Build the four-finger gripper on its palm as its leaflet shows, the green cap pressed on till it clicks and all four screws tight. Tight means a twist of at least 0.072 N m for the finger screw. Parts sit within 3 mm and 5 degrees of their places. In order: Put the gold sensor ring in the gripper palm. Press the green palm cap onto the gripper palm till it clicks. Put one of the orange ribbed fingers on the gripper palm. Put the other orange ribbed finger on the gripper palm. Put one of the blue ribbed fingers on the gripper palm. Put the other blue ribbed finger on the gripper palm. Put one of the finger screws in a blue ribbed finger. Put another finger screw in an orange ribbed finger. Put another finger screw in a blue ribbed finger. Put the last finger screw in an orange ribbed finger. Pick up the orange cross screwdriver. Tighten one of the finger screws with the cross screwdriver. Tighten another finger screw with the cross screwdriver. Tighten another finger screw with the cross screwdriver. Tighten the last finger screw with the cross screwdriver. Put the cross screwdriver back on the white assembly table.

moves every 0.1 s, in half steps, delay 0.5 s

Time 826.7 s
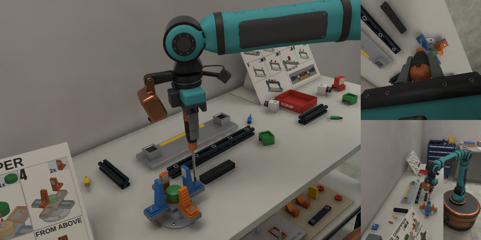C528 R497601423500600500546500411031

R501498498500352500500
R502502498500386500500
R502510498500428500500
R502510501
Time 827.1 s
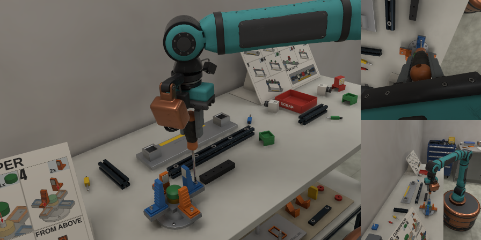C528 R497601423500600500596500472031

hold
R503504499
hold
hold
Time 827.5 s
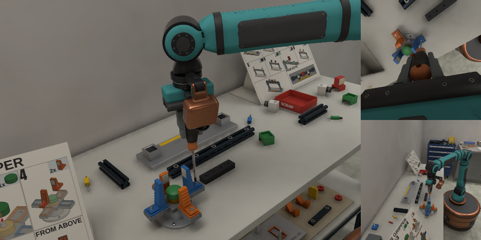C528 R497602423500600500593500537031

R503504499500546500500
R503504499500590500500
R503504499500628500500
R504502499500644500500
R504502500500650502500
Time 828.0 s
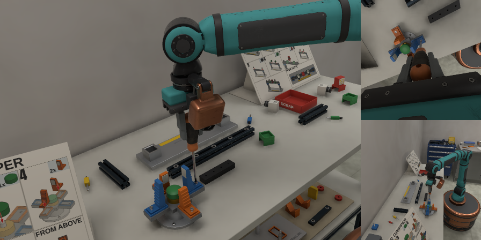C528 R497602423500600500591500542031

R504502500500652502500
R504502499501652502500
R503502498501652502500
R504502499501652502500
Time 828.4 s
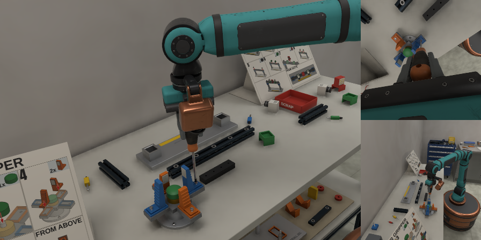C528 R497603423501600500600499499031

R504502498500652503500
R504502497499652502500
R502502499500654500500
R502502498500654500500
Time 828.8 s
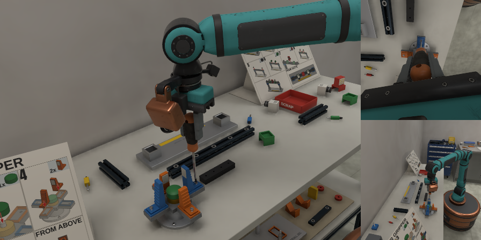C528 R497603423501600500569500427031

R502502498500652500500
R501502497501652502500
R501502497501652502500
R500502497500652500500
